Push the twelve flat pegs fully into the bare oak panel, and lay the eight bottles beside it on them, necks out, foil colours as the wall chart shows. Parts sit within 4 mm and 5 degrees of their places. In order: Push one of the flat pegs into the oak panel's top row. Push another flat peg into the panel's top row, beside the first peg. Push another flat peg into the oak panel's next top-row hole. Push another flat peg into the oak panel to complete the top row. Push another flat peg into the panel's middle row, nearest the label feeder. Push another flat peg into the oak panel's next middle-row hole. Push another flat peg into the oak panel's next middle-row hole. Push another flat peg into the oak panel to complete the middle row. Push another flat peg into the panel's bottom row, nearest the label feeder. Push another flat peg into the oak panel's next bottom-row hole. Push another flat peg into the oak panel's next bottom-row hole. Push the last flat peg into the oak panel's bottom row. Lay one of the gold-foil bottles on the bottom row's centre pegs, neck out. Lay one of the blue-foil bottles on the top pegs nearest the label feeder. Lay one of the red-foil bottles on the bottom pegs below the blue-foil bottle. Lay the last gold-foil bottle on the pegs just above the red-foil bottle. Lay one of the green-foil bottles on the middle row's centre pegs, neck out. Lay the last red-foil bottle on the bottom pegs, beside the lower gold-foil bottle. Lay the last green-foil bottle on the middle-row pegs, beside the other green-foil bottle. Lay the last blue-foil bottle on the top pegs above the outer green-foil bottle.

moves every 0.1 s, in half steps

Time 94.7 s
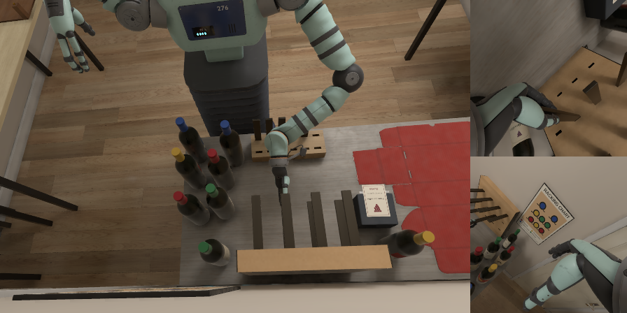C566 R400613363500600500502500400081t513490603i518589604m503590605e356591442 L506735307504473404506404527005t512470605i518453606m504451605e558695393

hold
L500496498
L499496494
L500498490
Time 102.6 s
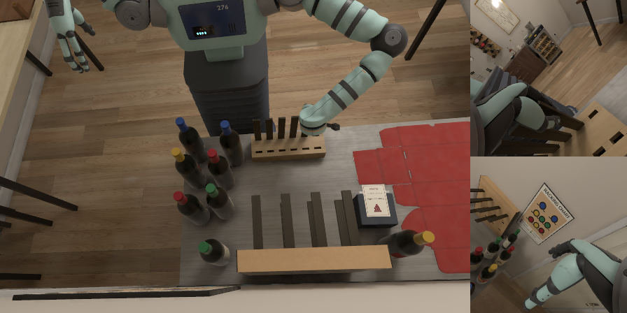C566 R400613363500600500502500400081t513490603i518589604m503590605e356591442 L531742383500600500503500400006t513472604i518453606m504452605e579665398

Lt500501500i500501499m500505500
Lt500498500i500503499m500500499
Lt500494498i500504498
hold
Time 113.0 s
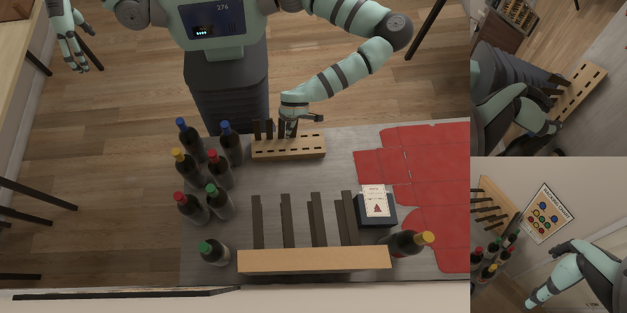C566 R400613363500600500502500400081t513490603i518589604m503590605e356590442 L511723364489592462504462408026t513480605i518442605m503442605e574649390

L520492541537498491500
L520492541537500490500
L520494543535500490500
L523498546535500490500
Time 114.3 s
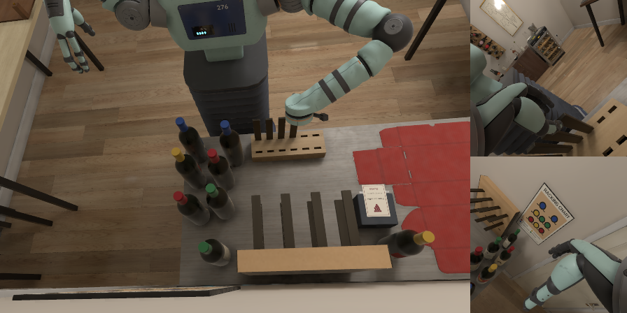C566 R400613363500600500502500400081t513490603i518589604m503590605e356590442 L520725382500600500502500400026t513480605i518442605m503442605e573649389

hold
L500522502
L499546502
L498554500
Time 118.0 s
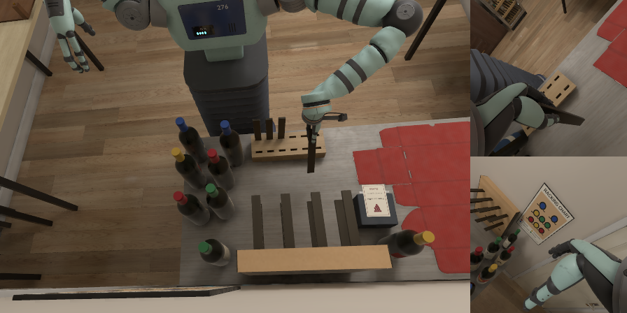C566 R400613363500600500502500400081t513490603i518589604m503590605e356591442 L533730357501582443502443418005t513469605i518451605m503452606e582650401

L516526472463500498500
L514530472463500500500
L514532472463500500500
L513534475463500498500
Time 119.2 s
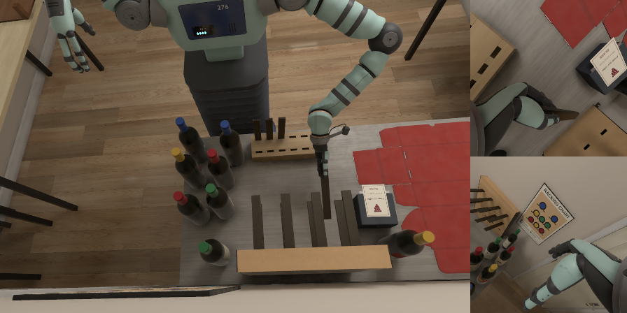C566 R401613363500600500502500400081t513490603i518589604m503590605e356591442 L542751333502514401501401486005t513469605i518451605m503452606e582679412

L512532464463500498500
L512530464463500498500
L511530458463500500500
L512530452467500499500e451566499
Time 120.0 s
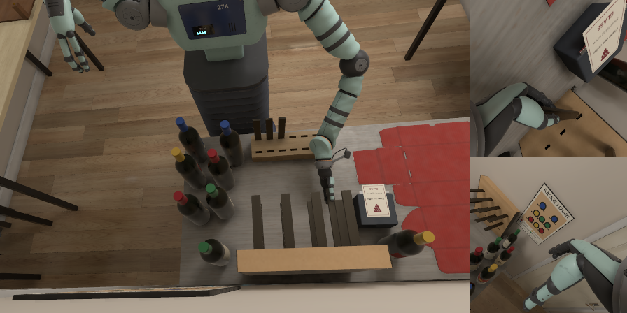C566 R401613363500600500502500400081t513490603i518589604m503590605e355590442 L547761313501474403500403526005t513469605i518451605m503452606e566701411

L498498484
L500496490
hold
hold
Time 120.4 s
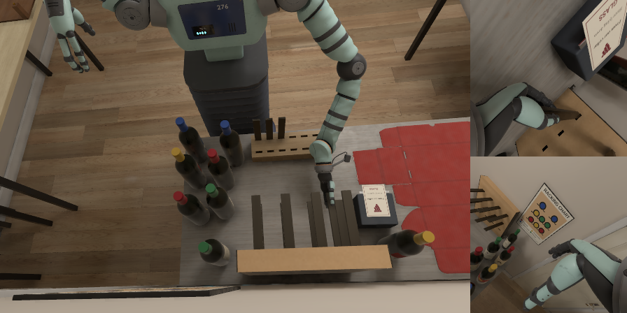C566 R401613363500600500502500400081t513490603i518589604m503590605e355590442 L547761310502474404500403526005t513469605i518451605m503452606e564702409

hold
L500494500500500492500
L500490500501500485500
L498490500501500485500
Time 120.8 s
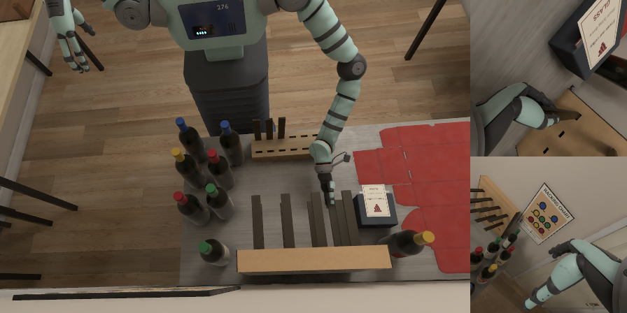C566 R401613363500600500502500400081t513490603i518589604m503590605e355590442 L547761310501474403494403525005t513469605i518451605m503452606e564702408

L498490500499500488500
L500492498498500492500
L499494494
hold
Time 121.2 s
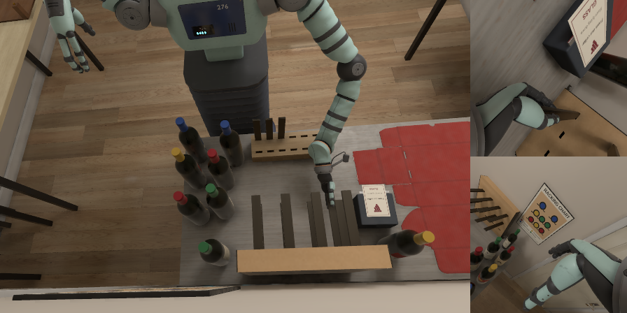C566 R401613363500600500502500400081t513490603i518589604m503590605e355590442 L547760308499474403489404526005t513469605i518451605m503452606e564701407

hold
hold
L502496500
L503494497
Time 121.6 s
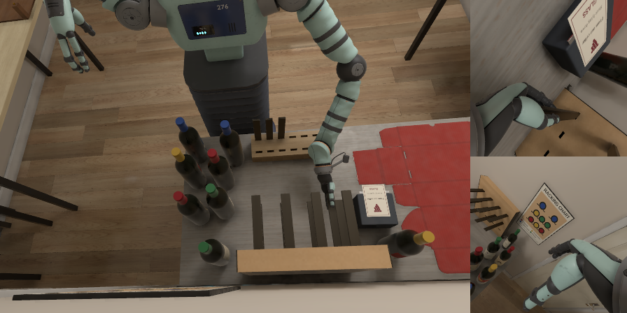C566 R401613363500600500502500400081t513490603i518589604m503590605e355590442 L547760308499474403489404526005t513469605i518451605m503452606e564701407

L502494491
L501496487
hold
hold
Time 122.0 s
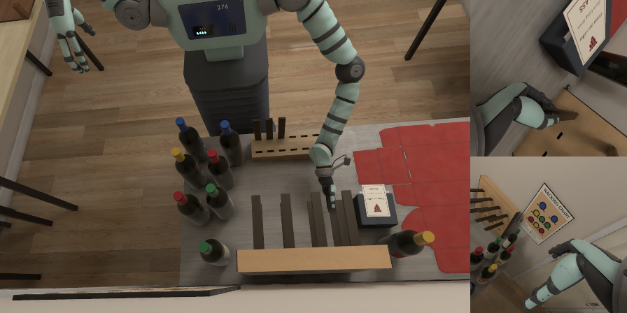C566 R401613363500600500502500400081t513490603i518589604m503590605e355590442 L547760306499474403489404526005t513469605i518451605m503452605e562701405

hold
hold
hold
L500498490498500500500t501493498i500504498
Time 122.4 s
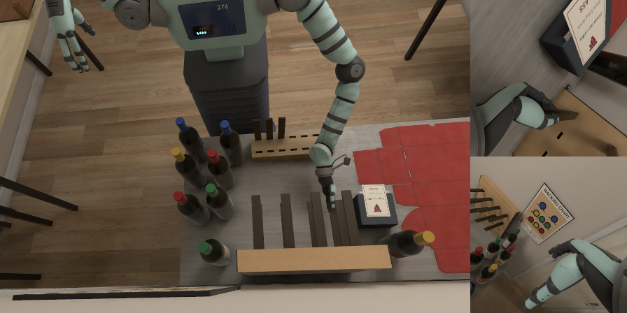C566 R401613363500600500502500400081t513490603i518589604m503590605e355590442 L547760306499474403489404526005t513469605i518451605m503452605e563701405

L499500478496500501500t501488496i499507497m501504498
L500500471t501485495i499509497m501505498
L501498467
L501494469m500505498
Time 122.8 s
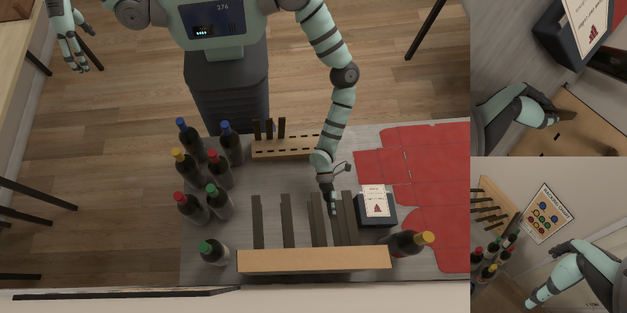C566 R400613363500600500502500400081t513490603i518589604m503590605e355590442 L548760299499473404489404527004t513468605i517452605m504453605e557702401

L499496478t501489496i500507497m500504498
L499496486t500496499i500502499m500502499
L501496494t500501500i500499500m500499500
Lt500501500i500498500m500498500
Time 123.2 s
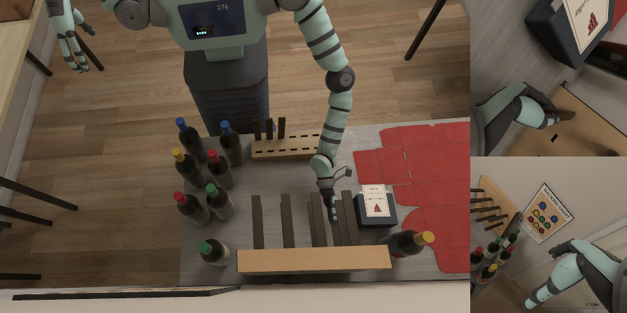C566 R400613363500600500502500400081t513490603i518589604m503590605e355590442 L548760296499473404489404527006t513470605i517451605m504453605e554702398

Lt500501499i500498500m500497500
Lt500502500i500497500m500497500
Lt500506500i500494500m500494500
L499496504t500509500i500490500m500491500
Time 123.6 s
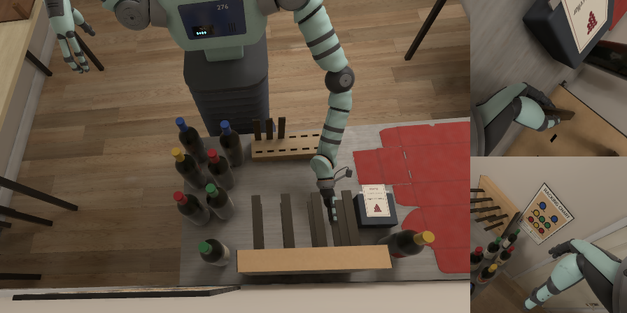C566 R400613363500600500502500400081t513490603i518589604m503590605e355590442 L548760295499473404489404527012t513473605i517447605m504448605e554702398

L499496529i500493500m500493500
L500496562i500498500
L497492585504500499500
L493486596508502500500
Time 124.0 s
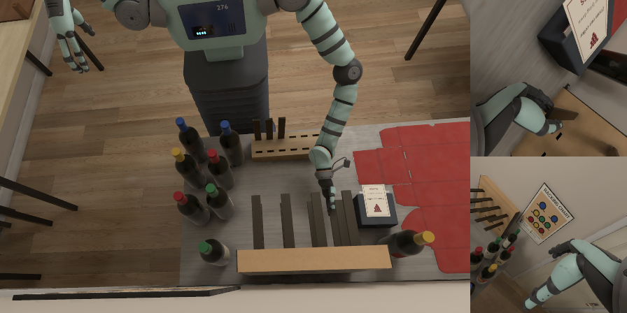C566 R400613363500600500502500400081t513490603i518589604m503590605e355590442 L547760307500475403489404525026t513479605i517441605m504441605e563702406

L488476589517504502500e568462546
L484470573526504504500e563442522
L482468557532504505500
L480466548534504504500
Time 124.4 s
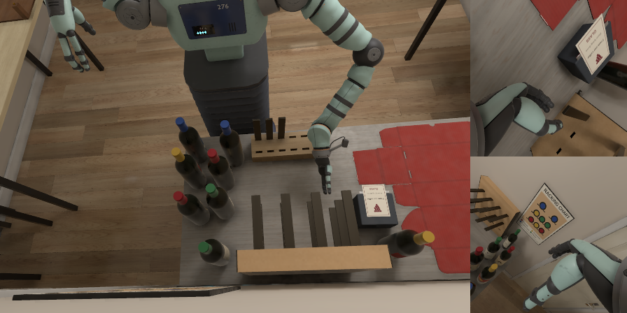C566 R401613363500600500502500400081t513490603i518589604m503590605e356590442 L544755323498493400492401507026t513480604i517442605m504441605e576691413

L480466546536504504500
L481464543536502504500
L481462541536502506500
L480462539536502506500
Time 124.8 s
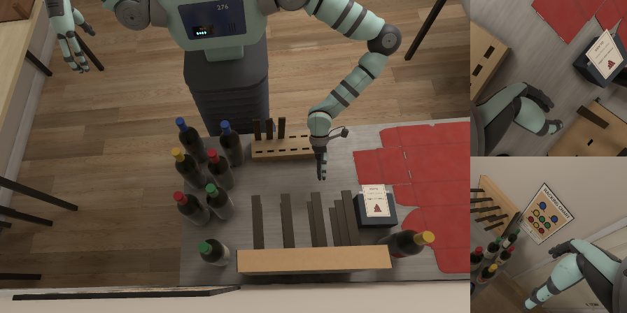C566 R401613363500600500502500400081t513490603i518589604m503590605e356590442 L540749333496520402496402480026t513480605i517442605m504441605e582676410

L480462539536500504500
L478460538536500504500
L477458534536498504500
L477458532536498504500
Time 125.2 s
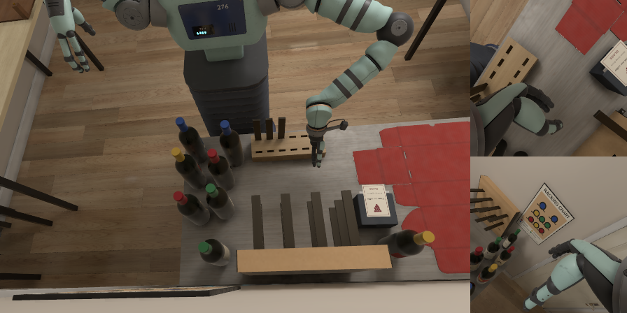C566 R401613363500600500502500400081t513490603i518589604m503590605e356590442 L535742342496545411499411455026t513480605i517442605m504441605e584663406

L477460532537500502500
L477460532537498502500
L475460533537498502500
L473462533535498502500
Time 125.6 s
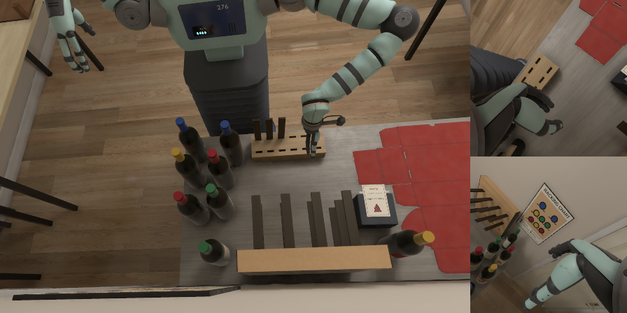C566 R401613363500600500502500400081t513490603i518589604m503590605e356590442 L530734350496567426501426432026t513480605i517442605m504441605e582654402

L471466533535498502500
L471468535537498500500
L471470535537498500500
L469472536537498500500
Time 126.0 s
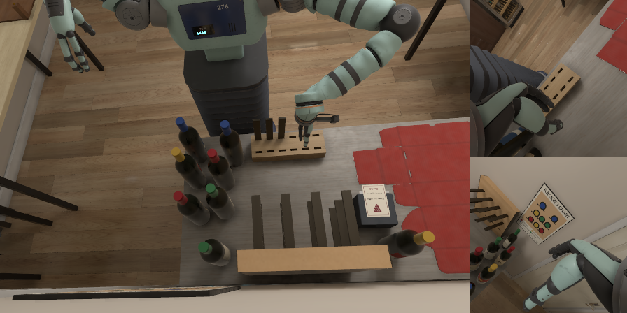C566 R401613363500600500502500400081t513490603i518589604m503590605e356590442 L524728358496585447502447415026t513480605i517442605m504441605e579649396

L470476538537498500500
L470478540536498498500
L471480542536498498500
L471482542536500498500
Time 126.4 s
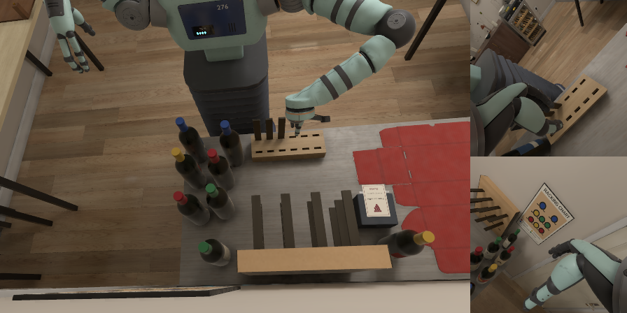C566 R400613363500600500502500400081t513490603i518589604m503590605e356590442 L518724368498596472503472404026t513480605i517442605m504441605e574647390

L469486542536500496500
L466490547534500496500
L466500549526500498500
L472512546518500498500
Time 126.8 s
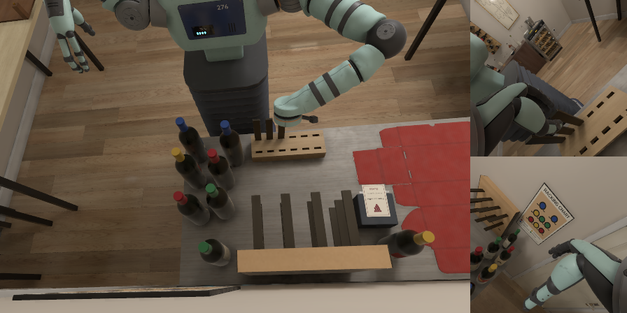C566 R400613363500600500502500400081t513490603i518589604m503590605e356590442 L510723378500600496502496400026t513480605i517442605m504441605e567648383

L482510531510500500500
hold
hold
hold
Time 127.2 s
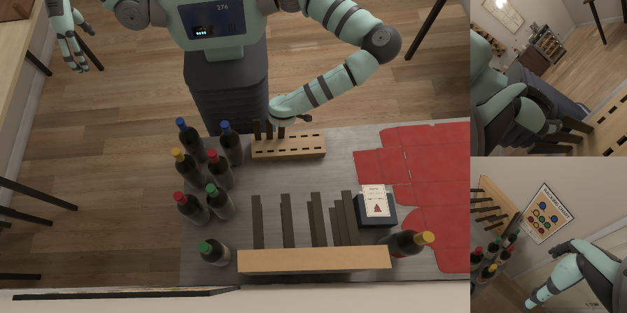C566 R400613363500600500502500400081t513490603i518589604m503590605e355590442 L508725382500600500502500400026t513480605i517442605m504441605e566650382

hold
L500522502
L499544502
L499554502
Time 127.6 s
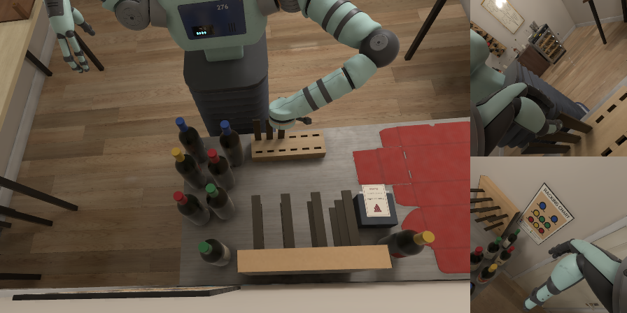C566 R400613363500600500502500400081t513490603i518589604m503590605e355590442 L508730382500600500502500400026t513480605i517442605m504441605e565654382

L500556502
L500550502
L500538502
L501520504
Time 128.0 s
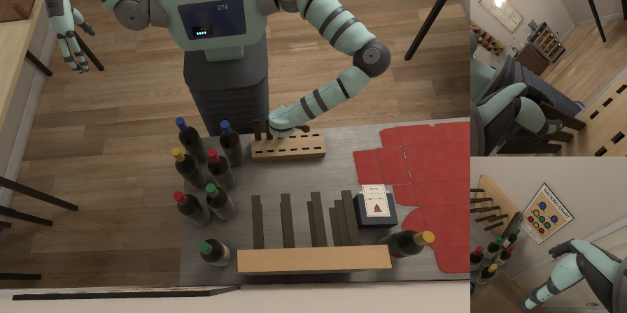C566 R400613363500600500502500400081t513490603i518589604m503590605e355590442 L508742382500600501502501400026t513480605i517442605m504441605e563662381

hold
hold
Lt500497500i500501501m500503500
Lt500495500i500503501m500505500
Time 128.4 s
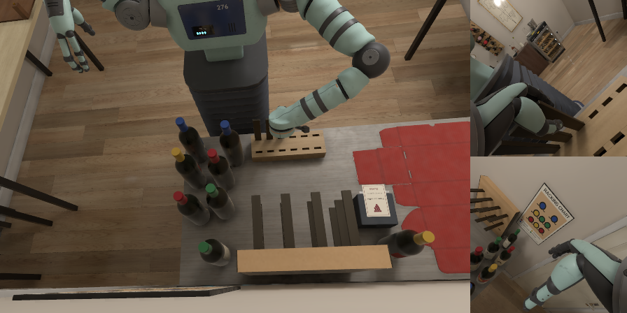C566 R400613363500600500502500400081t513490603i518589604m503590605e355590442 L508742382500600500502500400025t513479605i517442605m504442605e564663381

Lt499495500i500504500m500505500
Lt499496500i500506500m500505500
Lt500496500i500506500m500505500
Lt500496500i500506500m500505500
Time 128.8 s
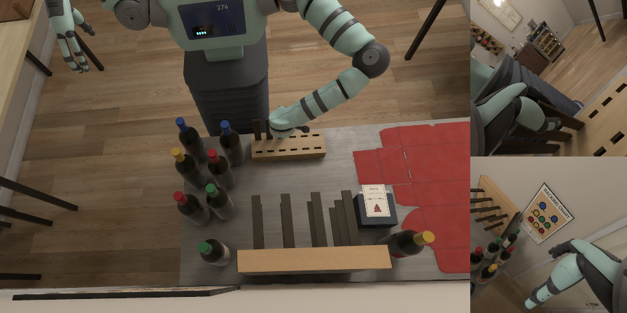C566 R400613363500600500502500400081t513490603i518589604m503590605e355590442 L508742382500600500502500400013t513474605i517448606m504448605e564663381

Lt500495500i500506500m500505500
Lt500495500i500506500m500505500
Lt500495500i500506500m500505500
Lt500497499i500503499m500501499
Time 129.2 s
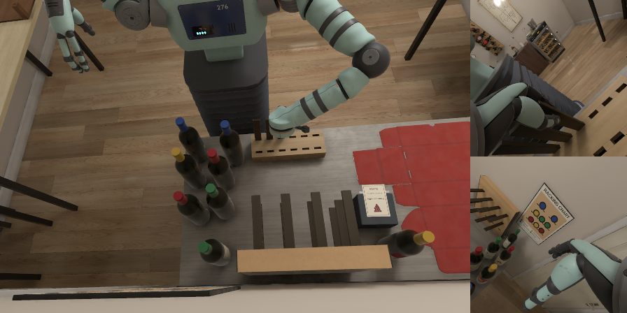C566 R400613363500600500502500400081t513490603i518589604m503590605e355590442 L508742382500600500502500400005t513471605i517453607m504453606e564663381

L500494500t500495498i500504498
L500476500i500503498
L502452500i500501498e503464497
L504438493498500500500t501494498e506452499
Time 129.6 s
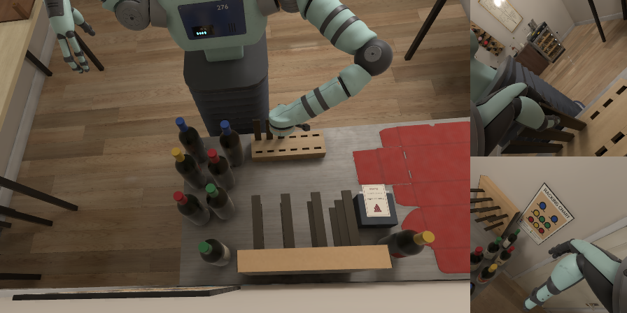C566 R400613363500600500502500400081t513490603i518589604m503590605e355590442 L508737382500600500502500400005t512472605i518454606m504453605e564658381

L506436480494500499500
L512454462481500498500
L517474451471500499500
L516486453467500499500
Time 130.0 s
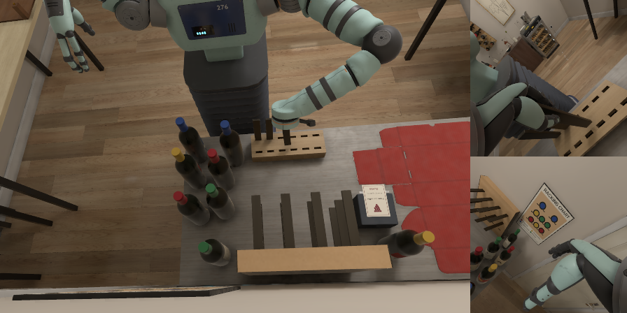C566 R400613363500600500502500400081t513490603i518589604m503590605e356591442 L511727373500599487502487401005t513470604i518453605m504452605e567650383

L515494458465500500500
L513498460465500500500
L512500462465500498500
L514504462463500498500
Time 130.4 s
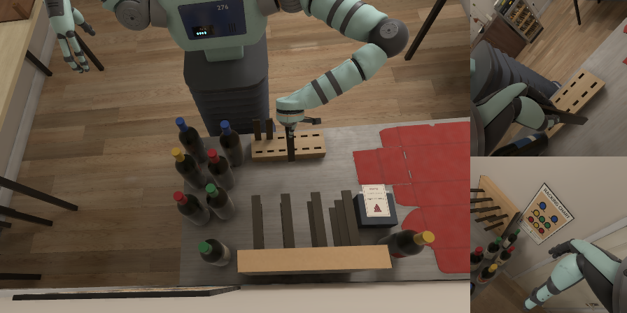C566 R401613363500600500502500400081t513490603i518589604m503590605e356591442 L514727363501592461502461408005t513470604i518453605m504452605e570649386

L514508462463500500500
L512512464463500500500
L513516466463500498500
L513520466465500498500
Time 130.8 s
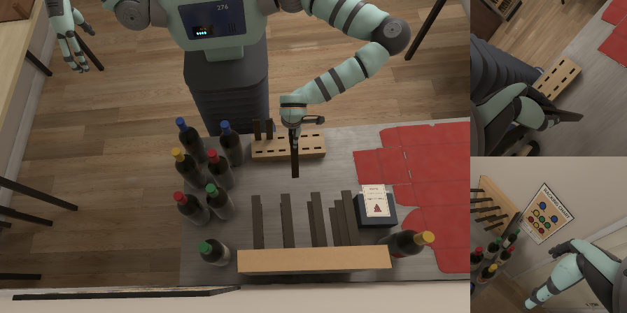C566 R400613363500600500502500400081t513490603i518589604m503590605e355591442 L517730353502578437502437422005t513470604i518453605m504452605e574652389

L511522467465500500500
L509526469463500500500m500502499
L510528471463500498500
L508530472463500498500
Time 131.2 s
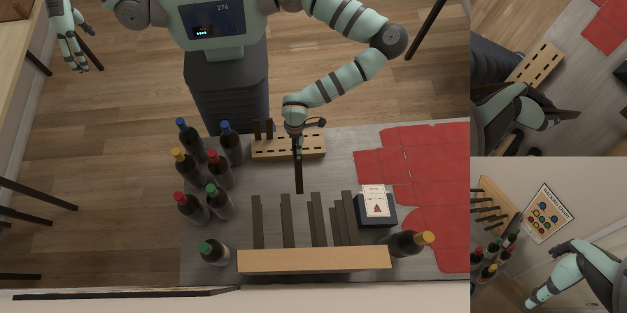C566 R400613363500600500502500400081t513490603i518589604m503590605e356591442 L519736345502558419501419442006t513471604i518453605m503453605e575660392

L509532469463500500500
L509534469463500500500
L508534472463500500500
L508534472463500498500
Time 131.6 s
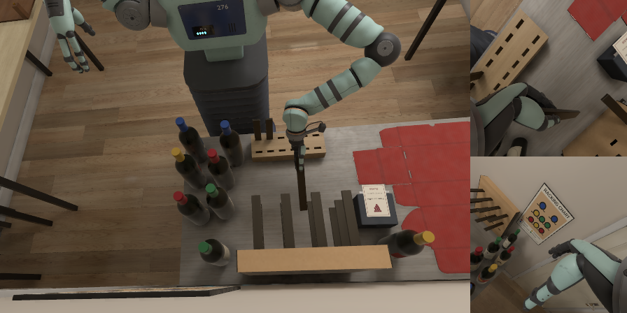C566 R400613363500600500502500400081t513490603i518589604m503590605e356591442 L521743336502534406501406466006t513471604i518453605m503453605e575671395

L507534470463500498500
L507534470463500500500
L509536469463500500500
L509534469463500498500
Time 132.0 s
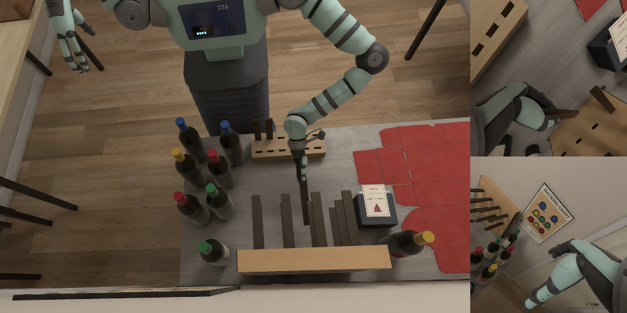C566 R400613363500600500502500400081t513490603i518589604m503590605e356591442 L523750328503507400501400493006t513471604i518453605m503453605e572683399

L507534468463500498500
L508536463465500500500
L509538461467500499500
L507532459475500500500
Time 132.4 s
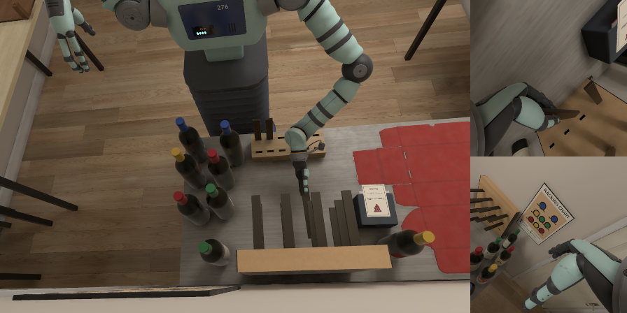C566 R400613363500600500502500400081t513490603i518589604m503590605e356591442 L525758319503481402500402519006t513471604i518453605m503453605e564696401

L505526460485500499500
L503514467
L500502475498500500500
L500498484
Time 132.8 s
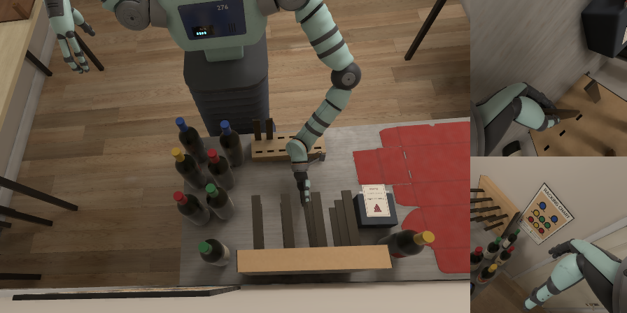C566 R400613363500600500502500400081t513490603i518589604m503590605e356591442 L526761311502474403500403526006t513471604i518453605m503453605e558700398

L502496489
L501496496
hold
hold
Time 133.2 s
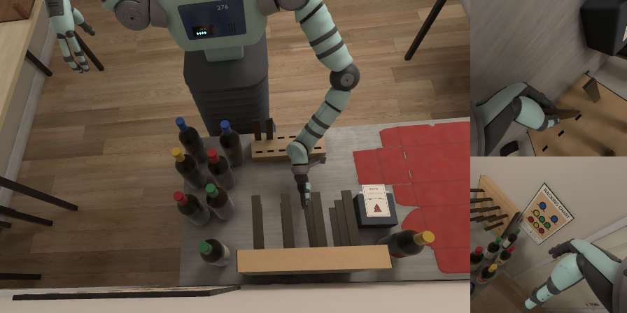C566 R400613363500600500502500400081t513490603i518589604m503590605e356591442 L526761309502474403500403526006t513471604i518453605m503453605e557700397

L500488498499506494500
L501482496500510492500e509480488
L501488496501506494500
L501492494
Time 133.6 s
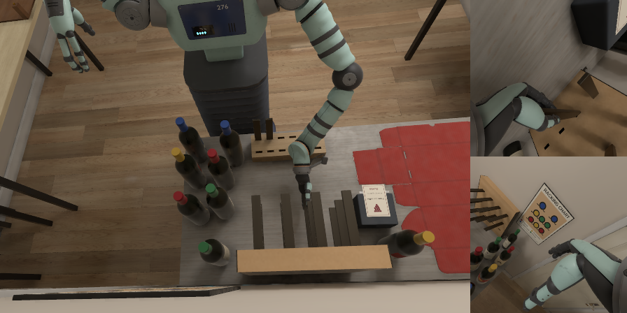C566 R400613363500600500502500400081t513490603i518589604m503590605e355590442 L526759308497474403497403526006t513471604i518453605m503453605e558697396

hold
hold
hold
L500496498
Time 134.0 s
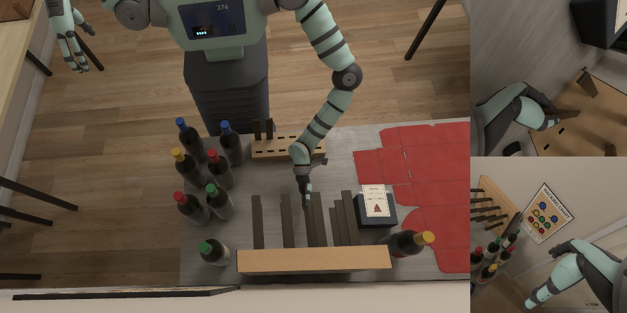C566 R400613363500600500502500400081t513490603i518589604m503590605e355590442 L526759308497474403497403526006t513471604i518453605m503453605e558697396

L501496494
L500496490
L501496487
hold
